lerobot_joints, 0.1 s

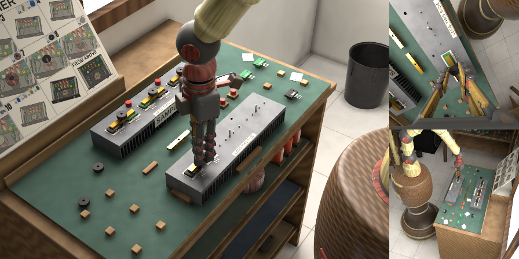R joints 37 4 38 106 1 32 -47, 389 -269 106, 0 1 -100, -16 99 1, 23. Torso joints 221. Base. Camera 616 502 890, -20 -72 -67, -96 28 -2
{"j1.pos": 37.2, "j2.pos": 3.7, "j3.pos": 38.1, "j4.pos": 106.5, "j5.pos": 0.6, "j6.pos": 31.9, "j7.pos": -46.6, "grip.pos": 17, "t1.pos": 221.4, "forward.pos": 0.0, "left.pos": 0.0, "turn_left.pos": 0.0}

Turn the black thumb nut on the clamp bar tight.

{"j1.pos": 37.4, "j2.pos": 4.1, "j3.pos": 37.9, "j4.pos": 106.2, "j5.pos": 1.1, "j6.pos": 32.3, "j7.pos": -17.7, "grip.pos": 0, "t1.pos": 221.4, "forward.pos": 0.0, "left.pos": 0.0, "turn_left.pos": 0.0}
